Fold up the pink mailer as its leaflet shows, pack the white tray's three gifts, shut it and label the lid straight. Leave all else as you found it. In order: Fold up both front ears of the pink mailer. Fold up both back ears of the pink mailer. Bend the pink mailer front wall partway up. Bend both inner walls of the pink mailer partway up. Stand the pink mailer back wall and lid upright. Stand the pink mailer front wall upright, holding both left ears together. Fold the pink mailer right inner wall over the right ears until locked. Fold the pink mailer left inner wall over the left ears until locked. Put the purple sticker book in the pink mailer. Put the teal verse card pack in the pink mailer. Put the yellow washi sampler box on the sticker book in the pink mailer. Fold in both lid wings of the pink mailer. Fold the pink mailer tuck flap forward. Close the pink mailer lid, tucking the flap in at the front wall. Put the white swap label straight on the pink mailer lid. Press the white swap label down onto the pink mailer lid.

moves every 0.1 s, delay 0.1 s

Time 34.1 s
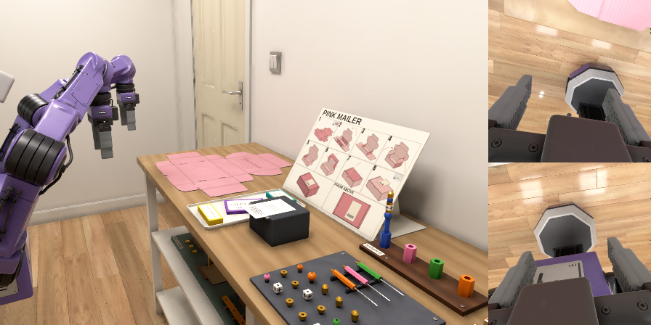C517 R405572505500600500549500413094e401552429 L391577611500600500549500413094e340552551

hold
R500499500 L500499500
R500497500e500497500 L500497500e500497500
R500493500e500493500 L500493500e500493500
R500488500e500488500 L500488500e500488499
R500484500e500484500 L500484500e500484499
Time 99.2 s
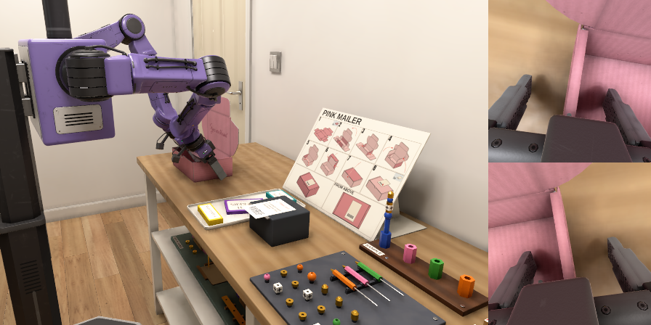C517 R477611582547586520546496411094e479519505 L450613632545585528547504412094e396488621

R495447493494500520500e513472474 L497475497494499506500e498471481
R498452485492501522500e512478472 L497473496494500507500
R505464476491502522500e512486469 L496473498494500508500
R510475470490503523500e512493466 L496473499494500508500
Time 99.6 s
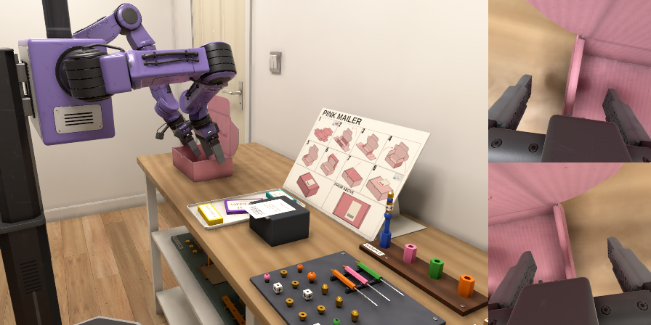C517 R476597579528595514546499411094e483512499 L449606631539589523547502412094e396480617

R514482466490503523500e511499467 L495473499494500508500
R516484462490504522500e509499469 L493475502495500508500
R517485457489505522500e508501468 L489479507496500507500
R520489451491506517500 L487484511496499506500
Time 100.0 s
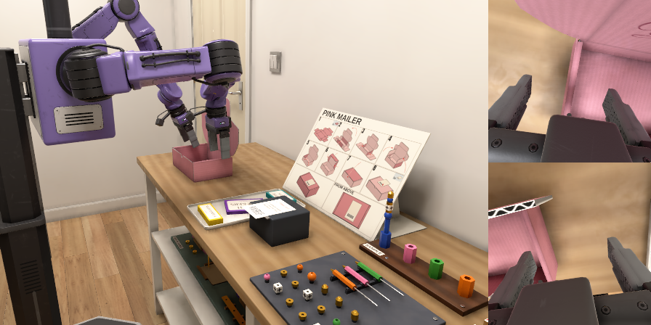C517 R481590565500600501542500409094e487510485 L447596632530594517547501412094e398470601

R523496444494508510500 L485487514497500505500
R525506441497510500500e504497448 L485489515497500505500
R524514441501511491500e501500442 L485489515498500505500
R522520444503511484500e498503442 L484489515498500505500
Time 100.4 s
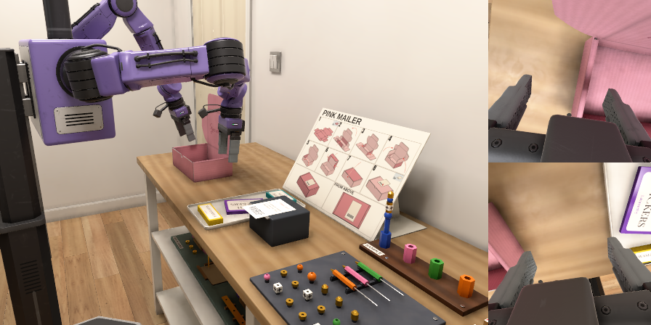C517 R488590549494600497534499406094e488510473 L442592636525596513547500412094e397468599

R521521446505510480500e495505444 L484489515498500504500
R520522449506510479500e492507447 L485489516498500504500e498496500
R520522449506510479500e488510448 L485490517497500504500e498497499
R520524451505509481500e486513452 L484491516498500505500e498500497
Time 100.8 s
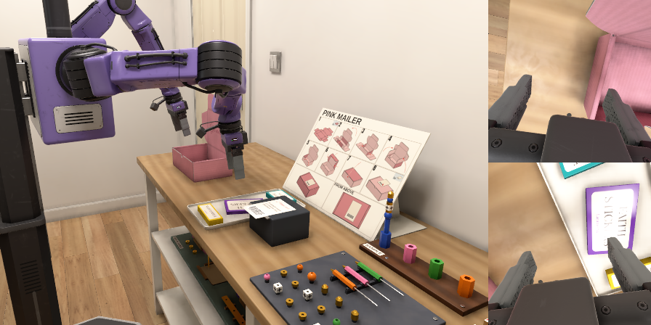C517 R496598528519598503520499402094e486512449 L437588642520597511547500412094e396466598

R520525453504507484500e485515458 L485489516498500505500e497498499
R516523463503504489500 L487491513498500504500e498499500
R509515478501502494500 Le499499500
R504507491
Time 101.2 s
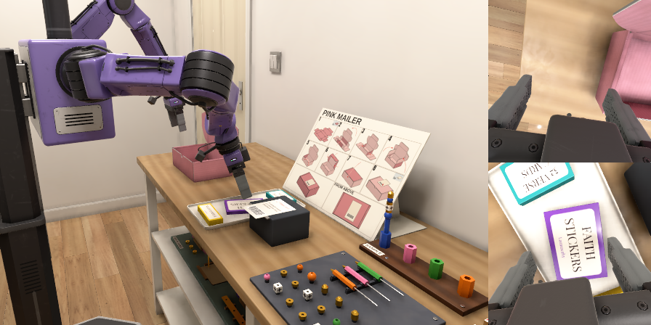C517 R502605515533594505514500401094e482517437 L432585646515598508547500412094e395466598

R501502498
hold
hold
hold
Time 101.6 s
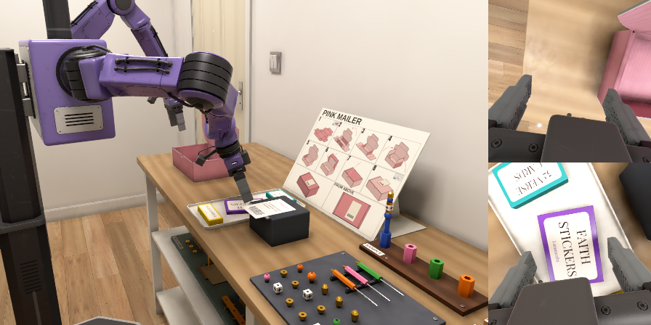C517 R502606515534594504514500401094e482517437 L432585647515599508547500412094e395466598

hold
R499499500
hold
R499499499
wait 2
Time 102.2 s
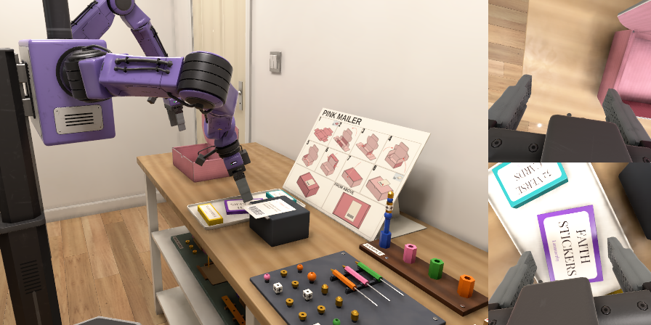C517 R502606515534594504514500401094e481517437 L432585647515599508547500412094e395466598

hold
hold
R500510501
R499520501
R499525500
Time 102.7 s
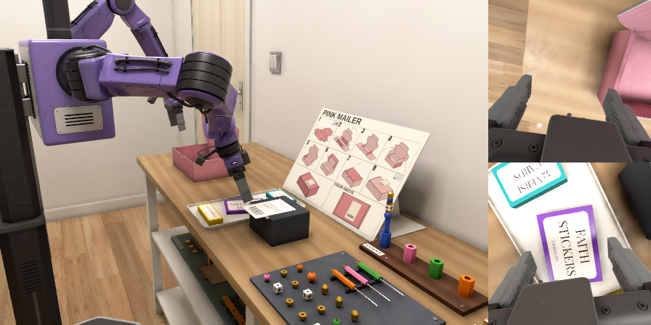C517 R502607514534594504514500401094e482517438 L432585647515599508547500412094e395466598

R499523500
R500516500
hold
hold
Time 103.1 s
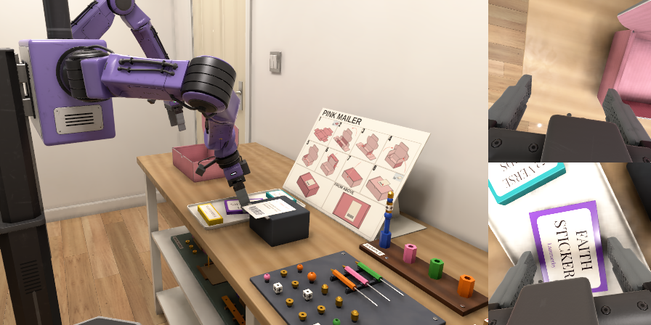C517 R502614515534594504514500401094e483519441 L432585647515599508547500412094e395466598

hold
hold
R500500500500501500497
hold
R500500500500500500497
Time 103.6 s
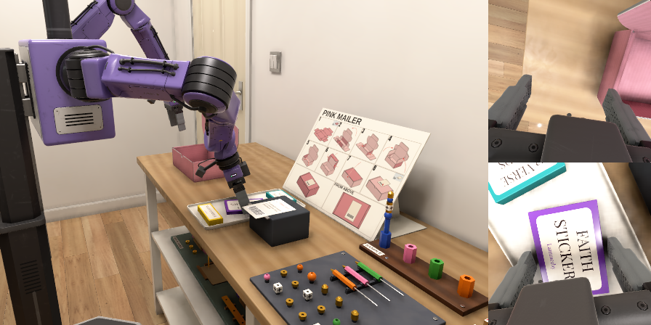C517 R502615515534594504513500401091e483519441 L432585647515599508547500412094e395466598

hold
R500500499500500500497
hold
R500500500500500500497
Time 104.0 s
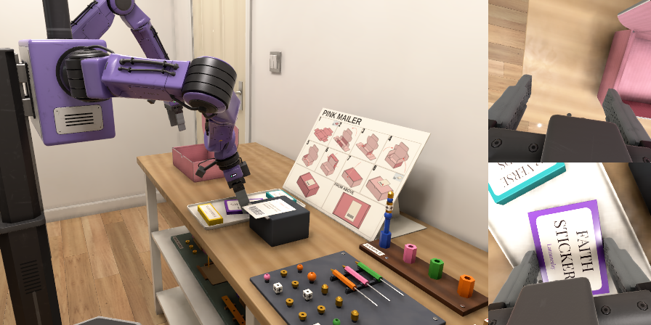C517 R502615515534594504513500401085e483519441 L432585647515599508547500412094e395466598

hold
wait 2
R499490500
R499474501
R496461510499498503500
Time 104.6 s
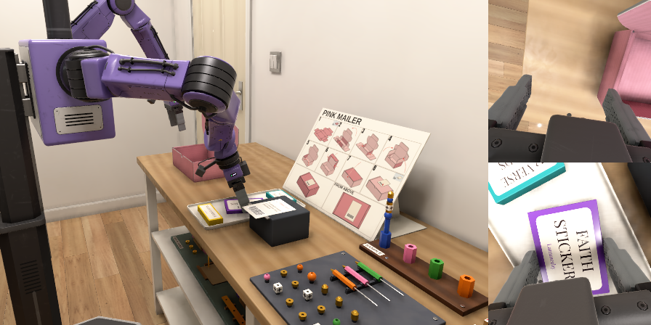C517 R502612515534594504513500401084e483518440 L432585647515599508547500412094e395466598

R490458525498496509500e504485510
R484463539496493515500
R480469549494491519500
R478473554494490521500
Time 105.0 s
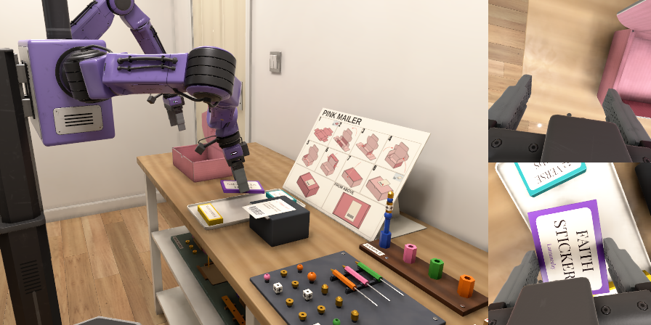C517 R498600523523597503519499402084e484514442 L432585646515599508547500412094e395466598

R477474556494490522500e511488557
R475475557495490521500e508495560
R474475558495490520500e504497562
R472478560496491517500e500499562
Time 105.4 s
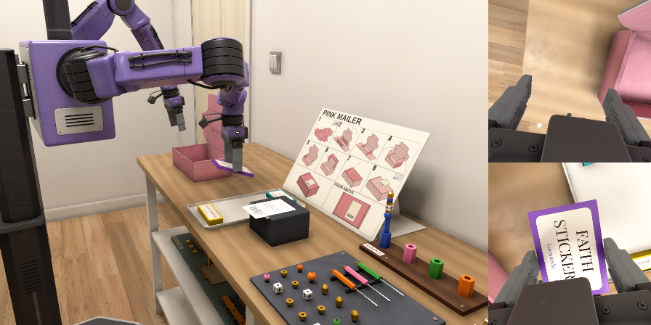C517 R490591544496600496532498405084e489509466 L432585647515599508547500412094e395466598

R471483562499492511500e496501562
R470490564502493502500e491499559
R469498564505494493500e488500555 L499500500
R469503563507496486500e484498554
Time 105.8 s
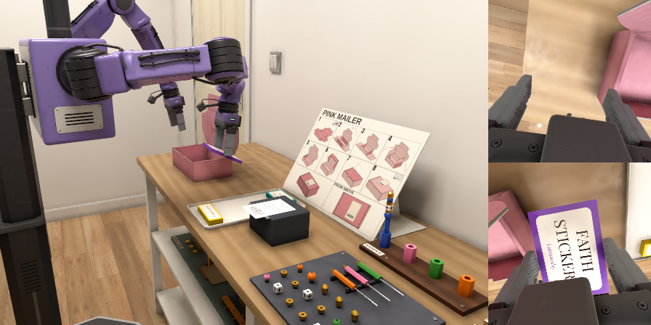C517 R482587563488599495540500408084e487509482 L432585647515599508547500412094e395465598

R468505563509497483500e481499552
R468506563510497482500e476497553
R469506563510497481500e471499554
R469506563510497481500e466501554
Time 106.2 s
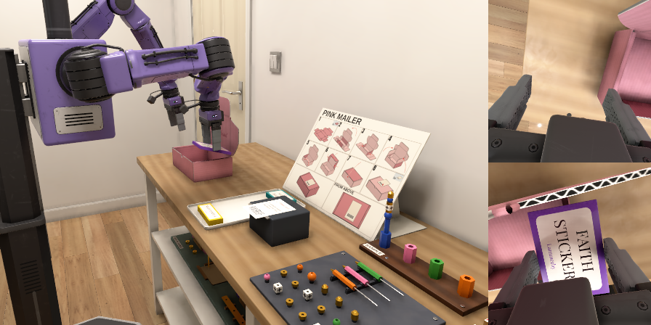C517 R470589587509599504544500410084e479509505 L432585647515599508547500412094e395466598

R469506563510497481500e461505553
R469508561509497484500e457509550
R471510557507498488500e455516546
R477510545
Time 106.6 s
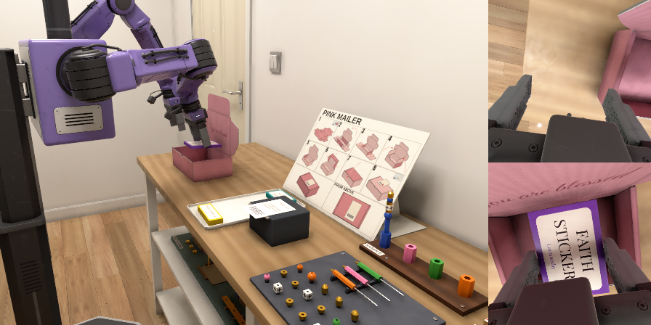C517 R459591607527595514547499412084e465512523 L432585647515599508547500412094e395466598

R486507527
R496503511502500498500
hold
hold
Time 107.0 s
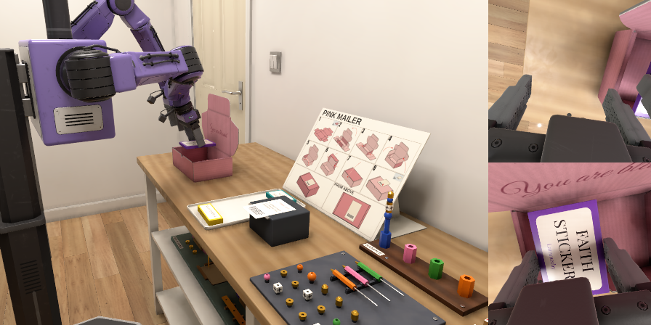C517 R456593614530594515547500412084e458515528 L432585647515599508547500412094e395466598

hold
hold
hold
R500516499
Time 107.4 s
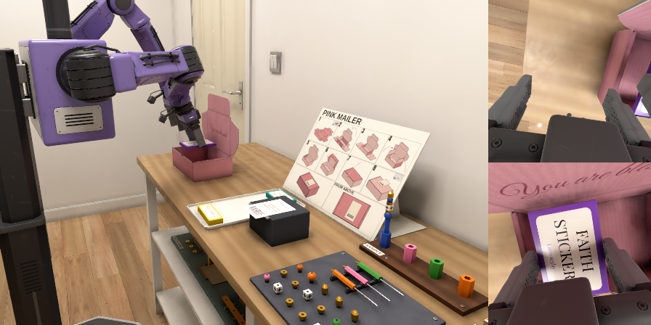C517 R456593614530594516547500412084e459515528 L432585647515599508547500412094e395466598

R500533499
R500548499e492530505
R500550500
R499543500
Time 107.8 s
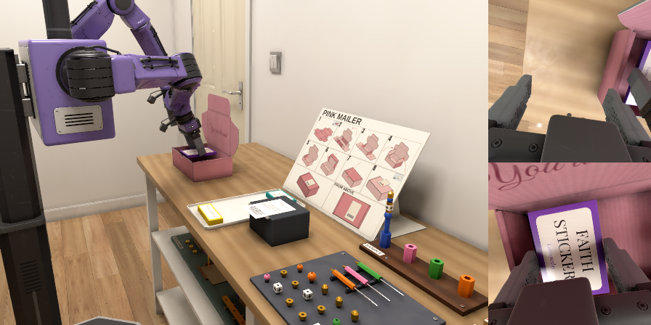C517 R456606614530594516547500412084e456522530 L432585647515599508547500412094e395465598

R500533499
R499519499
hold
R500502500
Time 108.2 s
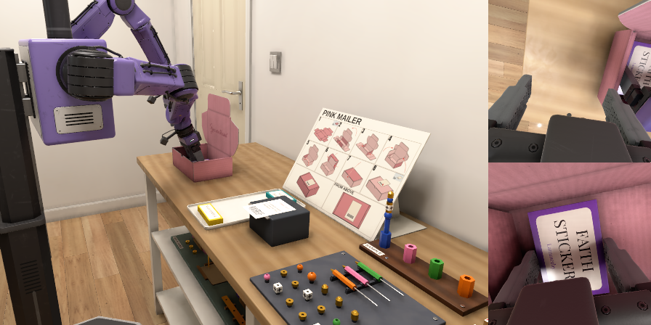C517 R456615614530594516547500412084e454527531 L432585647515599508547500412094e395465598

hold
hold
hold
R500500500500500500508
hold
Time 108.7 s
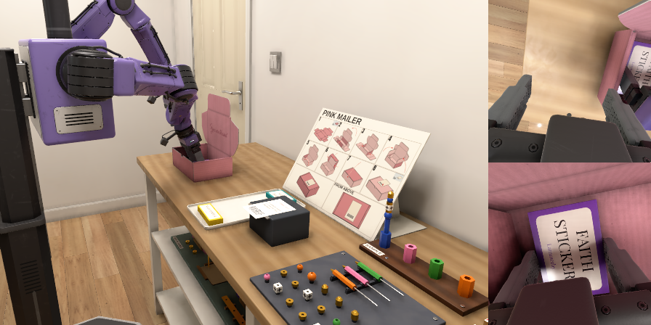C517 R456615614530594516547500412084e454528531 L432585647515599508547500412094e395465598

hold
hold
R500487499
R500465499e511478496
R501445498e516466493
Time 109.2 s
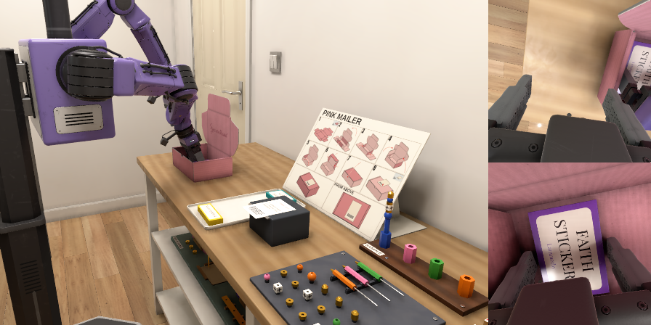C517 R456613614530594516547500412092e455525530 L432585647515599508547500412094e395465598

R502435496500501501500e518461489 Le500500499
R508444483499504503500e524463482
R517464464498507506500e534470471
R526484448497510509500e541477460
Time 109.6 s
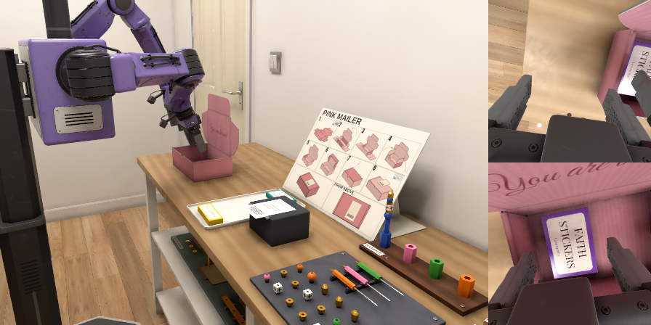C517 R457594611529594515545501411092e463513525 L432585647515599508547500412094e395465598

R531496438497512510500e543484453
R532500435496513511500e540488449
R532501434496514511500e537492445
R531501435496514511500e532494445
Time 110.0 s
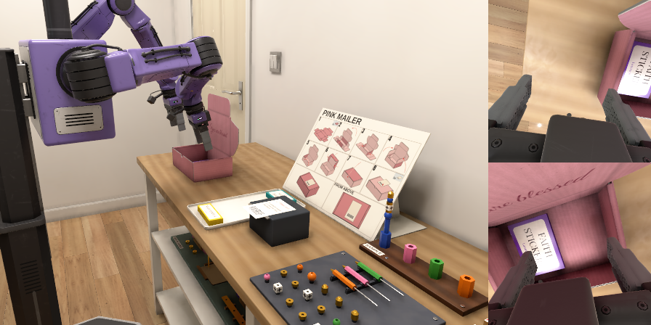C517 R467591591520598509533502405092e477508508 L432585647515599508547500412094e395466598

R531501435496513511500e528495442
R532502436496514511500e523497442
R533503437496516511500e518498443
R534504443497518509500e513499448
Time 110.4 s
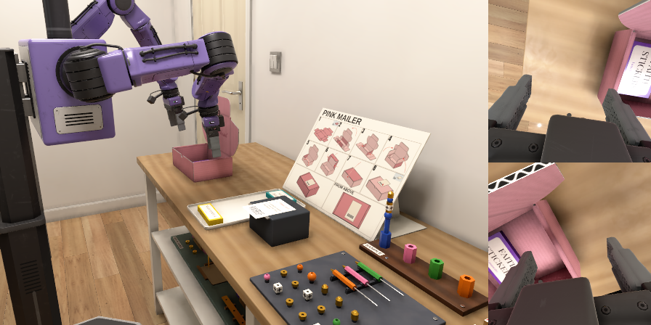C517 R478592570509600504517502401092e486506488 L432585647515599508547500412094e395466598

R535505451498521507500e509501456
R534506461498523505500e506503464
R533507470499524503500
R531508476499524502500
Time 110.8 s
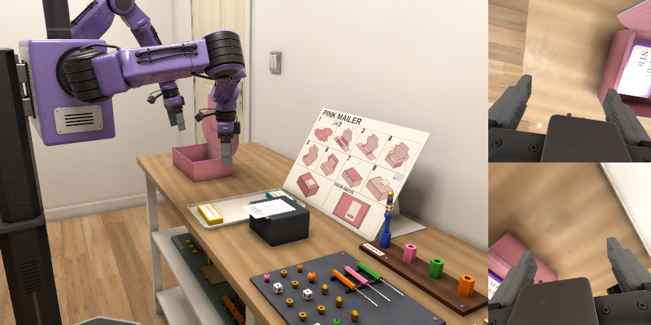C517 R489593554501600501493501400092e488507475 L432585647515599508547500412094e395465598

R531508481500525501500
R530508482500525500500
R530507483500525500500e501504491
R529508483499524500500
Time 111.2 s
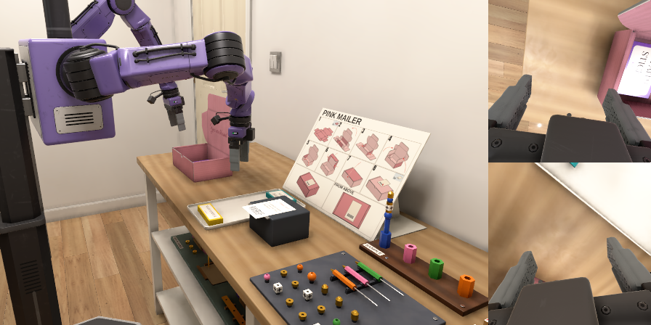C517 R500596547500600500464500407092e488507471 L432585647515599508547500412094e395465598

R529508484499524500500
R529508484500524500500
R530507484500524499500
R530507484500524499500e500504493
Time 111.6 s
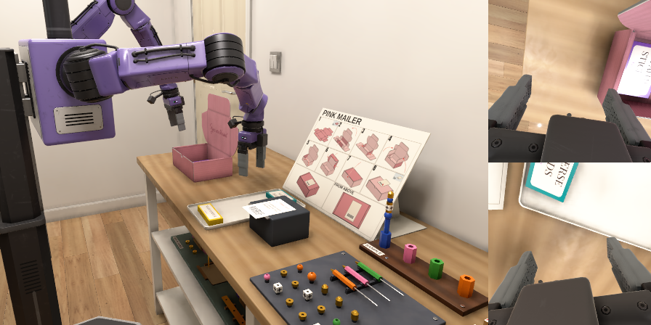C517 R508598542500600500443500418092e488508469 L432585647515599508547500412094e395465598

R530507483500524500500e501507495
R529508483500524500500
R529507483500524500500
R529511481500523500500
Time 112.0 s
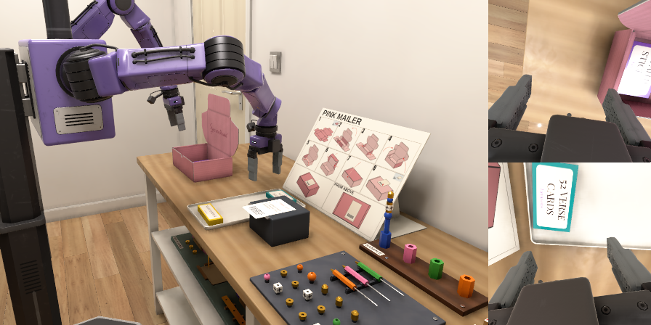C517 R520601536500600500420500440092e489510467 L432585647515599508547500412094e395465598

R528517478500520500500
R523518479500514499500
R514512486
hold
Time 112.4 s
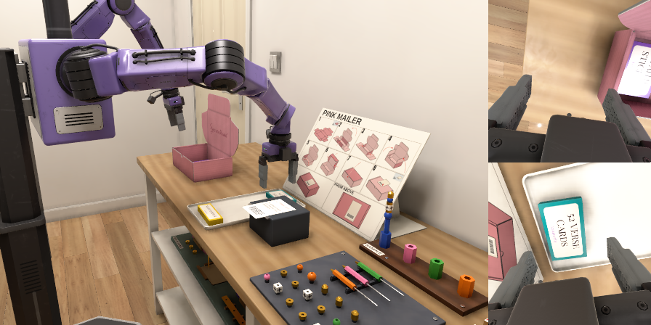C517 R528606529500600500409500459092e489512466 L432585647515599508547500412094e395465598

hold
R500500500500500500500
hold
R500500500
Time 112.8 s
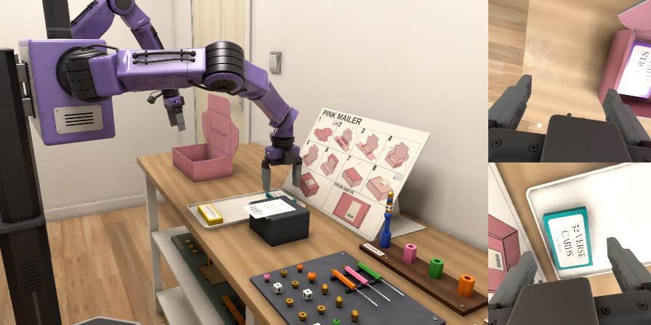C517 R529607528500600500408500460092e489512466 L432585647515599508547500412094e395465598

R499501500500500500483
R499508499e501507501
R498516499500501500500e501511502
R499521499e501514504
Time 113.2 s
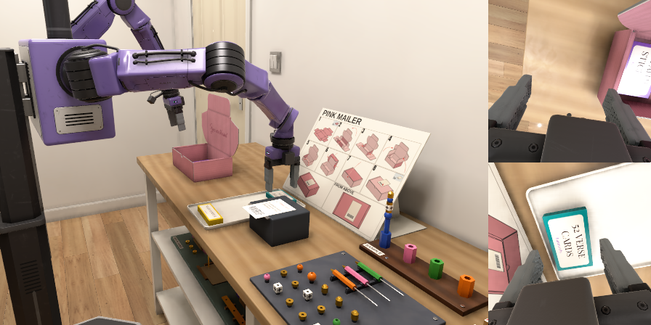C517 R529608528500600500408500460075e489514466 L432585647515599508547500412094e395466598

R499519499
R500513499
hold
hold
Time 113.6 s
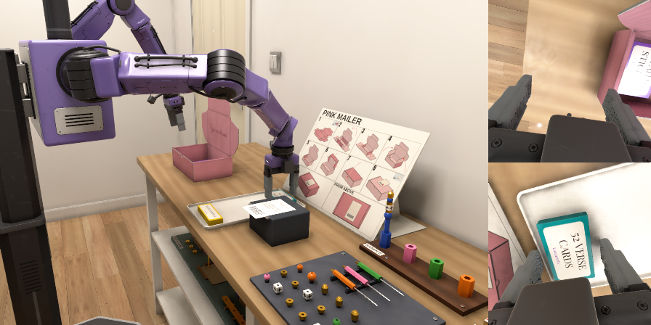C517 R529614528500600500408500461075e489517467 L432585647515599508547500412094e395466598

hold
R500500500500500500497
hold
R500500500500500500497
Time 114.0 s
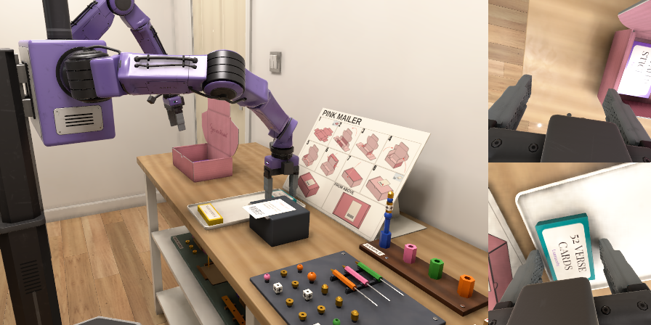C517 R529614528500600500408500461072e489517467 L432585647515599508547500412094e395466598

hold
R500500500500500500497
hold
R500500500500500500497
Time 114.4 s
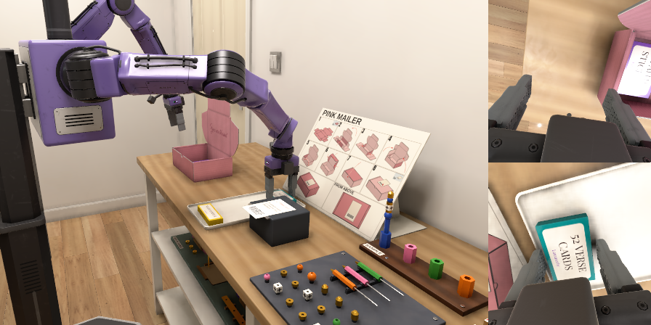C517 R529614528500600500408500461066e489517467 L432585647515599508547500412094e395466598

hold
R499499500500500500497
hold
R500500500500500500497
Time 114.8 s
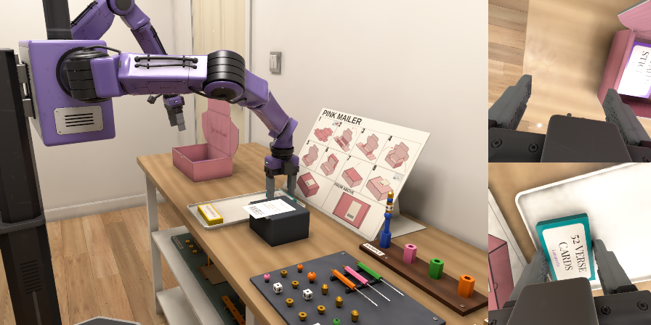C517 R529614528500600500408500461060e489517467 L432585647515599508547500412094e395466598

R500500500
R500500500500500500497
hold
R500497500
R499482501500499500500
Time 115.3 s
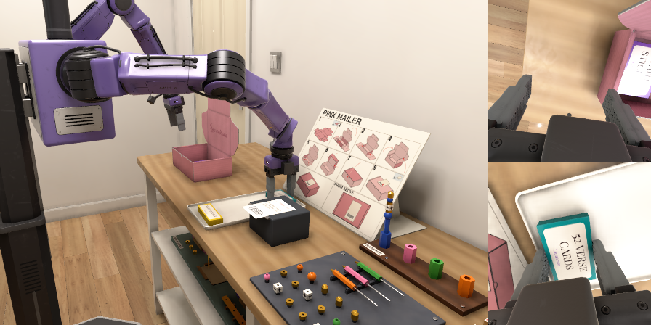C517 R529614528500600500408500461057e489517467 L432585647515599508547500412094e395466598

R497467502500497500500
R488462507500491500500
R479468512500484500500e499485493
R472478517500478500500e499491496
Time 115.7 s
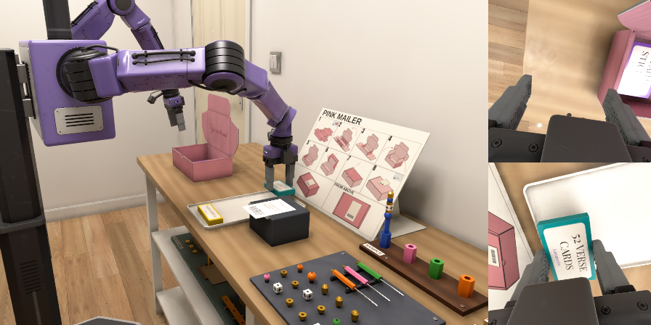C517 R526604530500600500412500453057e489510465 L432585647515599508547500412094e395466598

R470485519500476500500
R469489519500475500500
R469490520500475500500
R468491519500475500500
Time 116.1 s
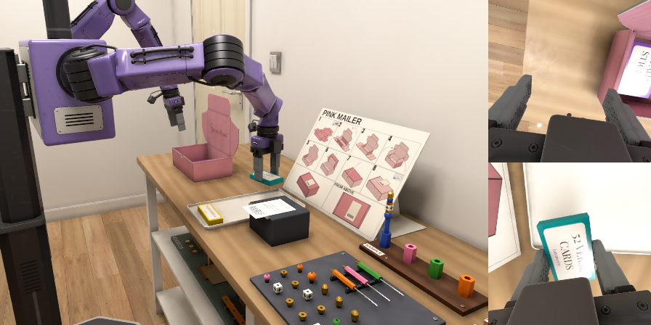C517 R516599536500600500429501430057e488508465 L432585647515599508547500412094e395466598

R468491519500475501500e500497508
R468490519500475501500e500498508
R469490519500475500500e500498509
R469491519500475500500e500498511
